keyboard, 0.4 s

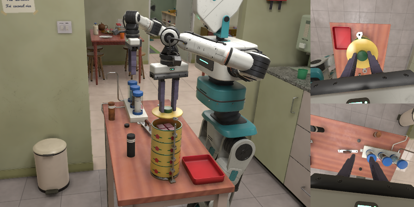R -105 386 1465, 0 100 0, -27 0 96, 50. L 57 405 1019, 1 100 0, -92 1 -38, 36. Base. Camera 682, 1 36 93, 100 -3 0

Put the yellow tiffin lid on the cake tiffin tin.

L> f16 w1 x6
